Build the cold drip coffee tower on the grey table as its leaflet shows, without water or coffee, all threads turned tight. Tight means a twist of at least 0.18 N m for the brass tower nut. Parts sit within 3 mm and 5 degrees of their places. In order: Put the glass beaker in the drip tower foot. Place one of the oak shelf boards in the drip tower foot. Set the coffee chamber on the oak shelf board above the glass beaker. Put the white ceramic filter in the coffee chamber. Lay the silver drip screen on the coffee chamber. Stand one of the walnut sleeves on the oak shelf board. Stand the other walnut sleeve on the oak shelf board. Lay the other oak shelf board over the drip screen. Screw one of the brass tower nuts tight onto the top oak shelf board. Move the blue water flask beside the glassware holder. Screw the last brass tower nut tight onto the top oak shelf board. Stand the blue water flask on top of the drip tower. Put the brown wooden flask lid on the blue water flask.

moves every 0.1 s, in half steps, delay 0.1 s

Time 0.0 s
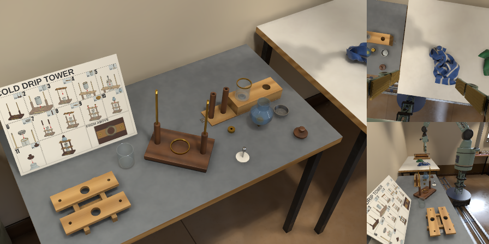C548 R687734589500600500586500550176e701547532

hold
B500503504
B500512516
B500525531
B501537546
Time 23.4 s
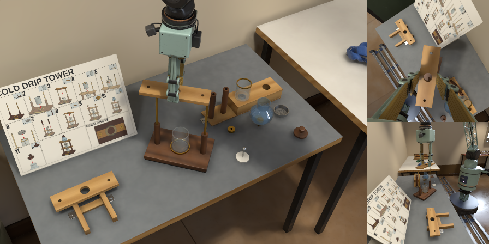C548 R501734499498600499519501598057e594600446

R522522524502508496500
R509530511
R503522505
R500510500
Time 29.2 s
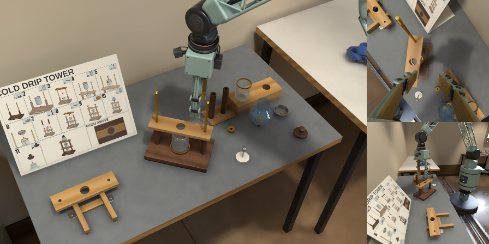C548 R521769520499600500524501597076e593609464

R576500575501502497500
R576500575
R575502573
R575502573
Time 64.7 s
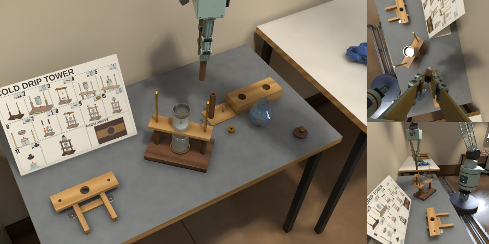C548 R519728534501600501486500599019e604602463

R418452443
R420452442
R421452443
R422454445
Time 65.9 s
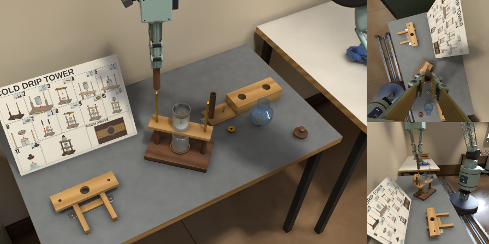C548 R485716509500600500486500599019e585609452

hold
hold
R500502500
R500506500
R498510501
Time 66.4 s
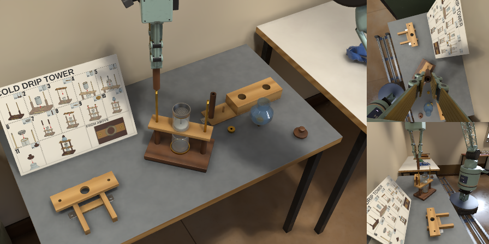C548 R485716509500600500486500599019e585609452

R498512501
R500512500
R500510500
R500510500
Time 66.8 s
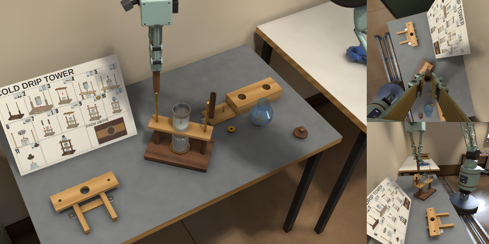C548 R485719509500600500486500599019e585609452

R500510500
R500512500
R500512500
R500512500
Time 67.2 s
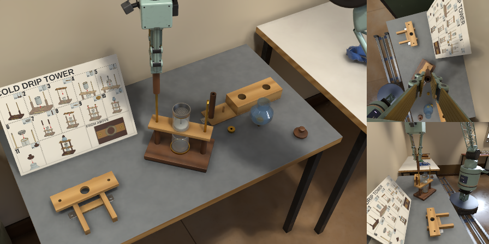C548 R485721509500600500486500599019e584610452

R500510500
R500506500
hold
hold
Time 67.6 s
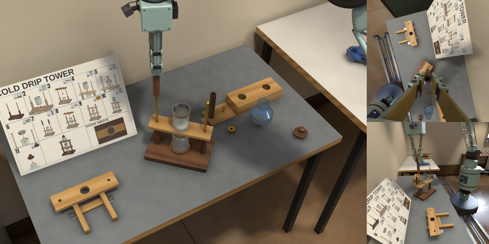C548 R485723509500600500486500599019e584610452

R500512500
R500526500
R500542500
R500552500
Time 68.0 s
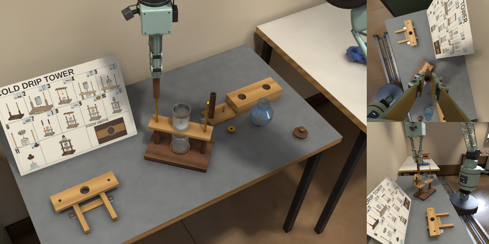C548 R485726509500600500486500599019e584610453

R500558500
R500558500
R500558500
R500558500
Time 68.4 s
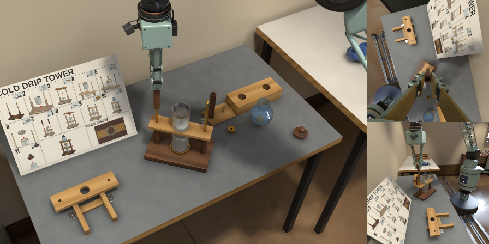C548 R485739509500600500486500599019e581613454

R500556500
R501550502
R501540502
R500528500
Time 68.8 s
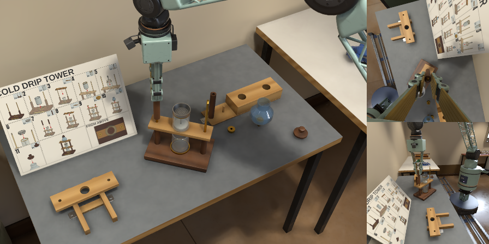C548 R485751509500600500486500599019e578616456

R500518500
R500514500
R500508500
hold
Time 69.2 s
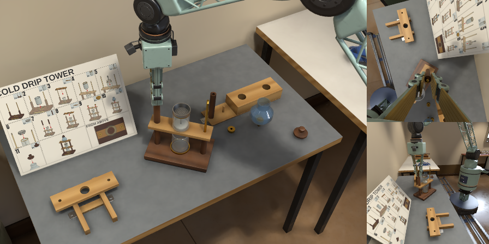C548 R485755509500600500486500599019e577618457

hold
R500500500500500500516
hold
hold
hold
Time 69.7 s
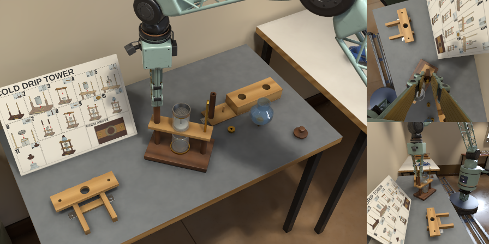C548 R485755509500600500486500599031e576618457

R500498500
R500488500
R500472500
R500446500
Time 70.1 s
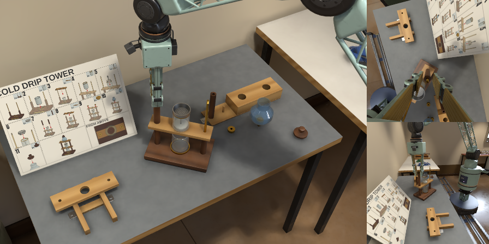C548 R485753509500600500486500599035e577618457

R501428502500500500504
R508424505
R516442511
R532478525
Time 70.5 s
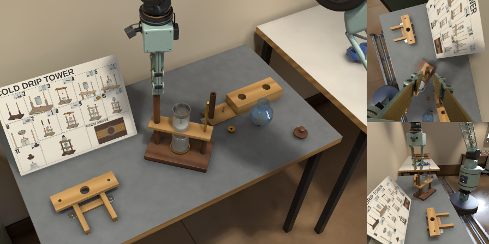C548 R486738510500600500486500599040e581613454

R551510539
R566538551
R572550554
R576556556
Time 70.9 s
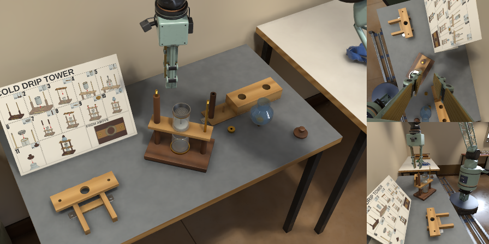C548 R497742519500600500486500599040e587610458

R577554558
R577552558
R576554556
R576554556
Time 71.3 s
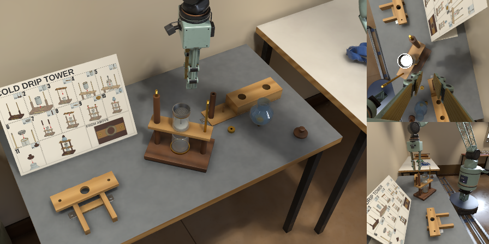C548 R514754531499600499486501599040e593610466

R576554556
R571556552
R560558545
R540556529
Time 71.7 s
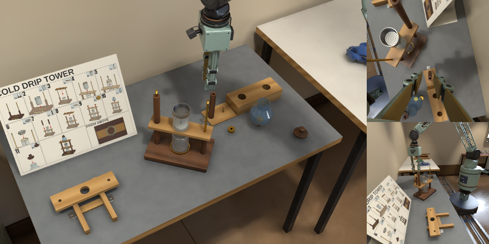C548 R529766543499600499486501599040e598612475

R522552517
R508540505
R501524502
R500508500
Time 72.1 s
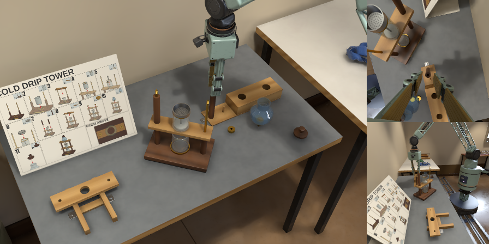C548 R534776546500600499486501599040e597616481

hold
hold
hold
R500512500
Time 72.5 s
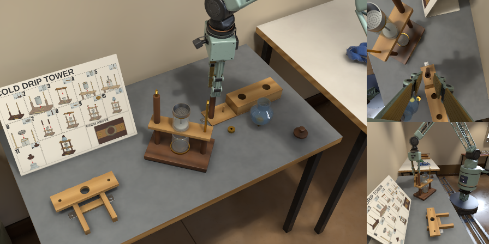C548 R534777546500600500486500599040e597617481

R500524500
R500536500
R500540500
R500534500
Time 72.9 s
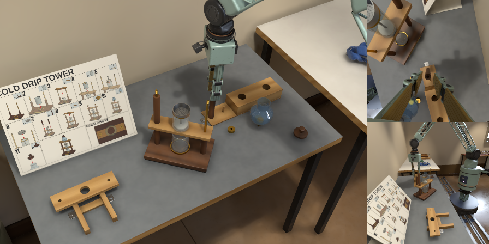C548 R534782546500600500486500599040e595619483

R500522500
hold
hold
R500500500
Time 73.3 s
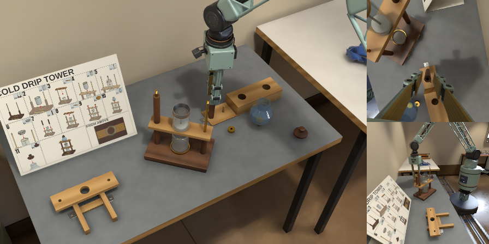C548 R534787546500600500486500599040e594621484

R500502500500500500461
hold
hold
hold
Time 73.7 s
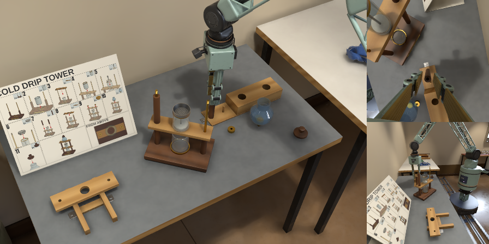C548 R534787546500600500486500599035e594621484

hold
hold
hold
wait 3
R500486500
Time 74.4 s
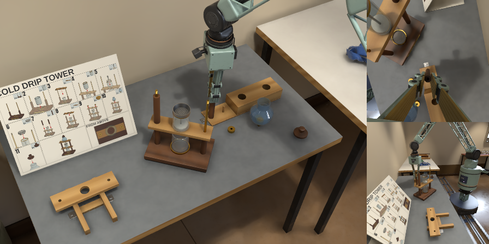C548 R534787546500600500486500599019e594621484

R500470500
R499442498
R498420494
R497402481
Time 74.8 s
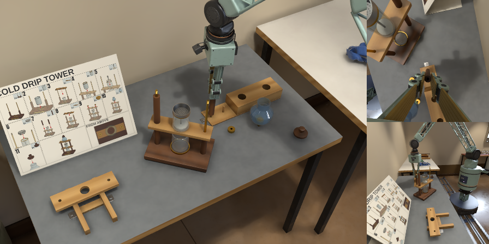C548 R533780546500600500486500599019e596618482

R494402464
R490406447
R486410438
R487414435
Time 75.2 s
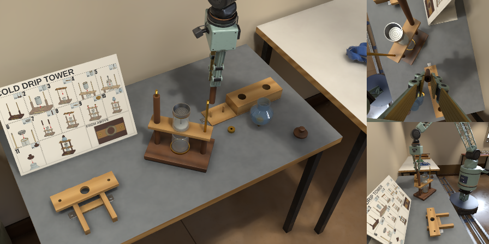C548 R532759539499600501486499599019e602607471

R488414432
R487414435497500499500
R487412435
R487412435
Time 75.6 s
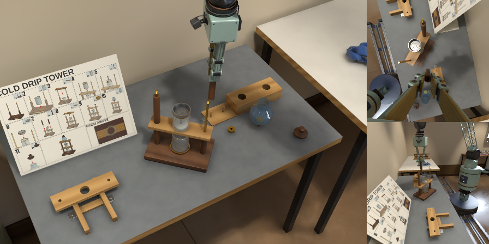C548 R529741525499600501486498599019e608597457

R486414433
R487418435
R488424441
R489436450
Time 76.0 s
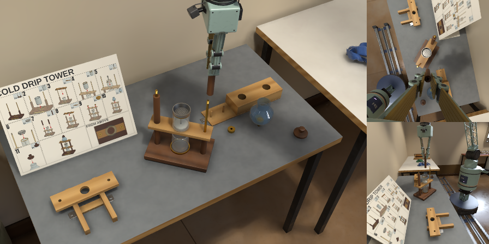C548 R527722510500600501486498599019e614590445

R490454459
R493484467
R494510475
R497522488
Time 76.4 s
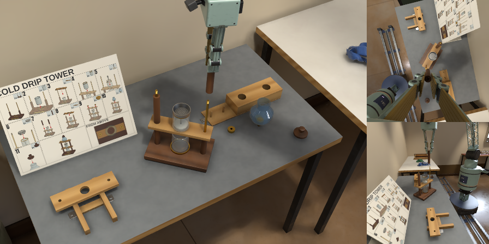C548 R525712501500600501486499599019e617587439

R500520496
R500512500
hold
hold
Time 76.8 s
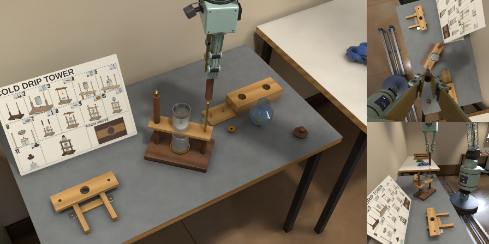C548 R525716499500600500486500599019e616587439

hold
R500502500
R500504500
R501508502501500502500
R503510501
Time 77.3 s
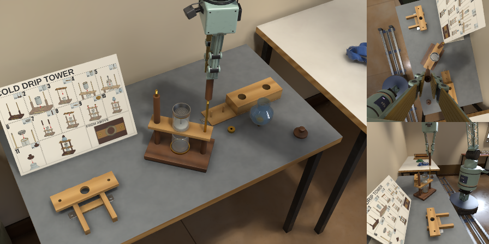C548 R525716499500600500486500599019e616587439

R502510499
R500508500
R500508500
R500510500
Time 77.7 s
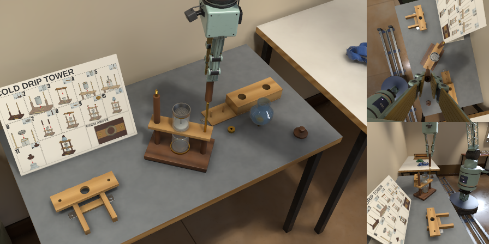C548 R525718499499600500486499599019e616587439

R500510500
R500510500
R500510500
R500510500
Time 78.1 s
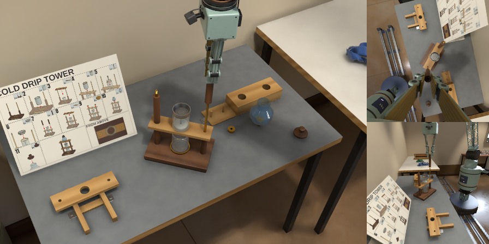C548 R525720499499600500486500599019e616588439

R500510500
R500508500
R500506500
hold
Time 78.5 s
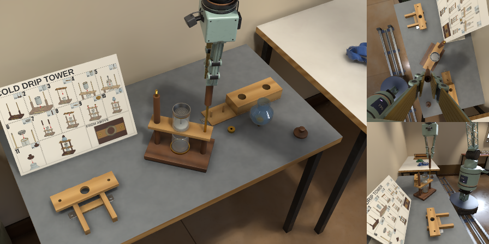C548 R525722499499600500486499599019e615588440

hold
hold
R500510500
R500524500
R498542501
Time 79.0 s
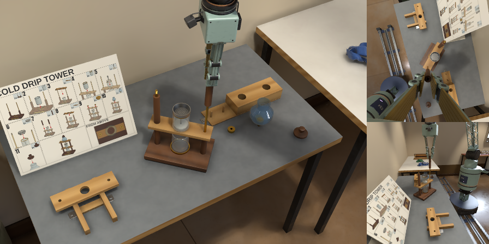C548 R525723499499600500486499599019e615588440

R500552500
R500558500
R500558500
R500558500
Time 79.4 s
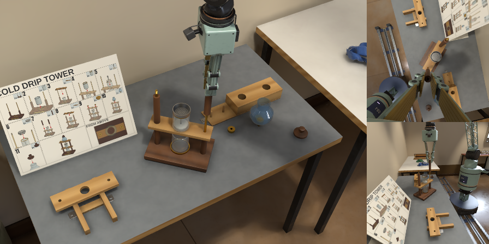C548 R525734499499600500486500599019e611591443

R500558500
R500554500
R500552500
R500540500
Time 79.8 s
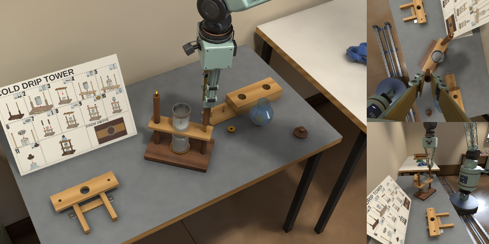C548 R525747499500600500486500599019e606594446

R502528499
R502520499
R500514500
R501506502
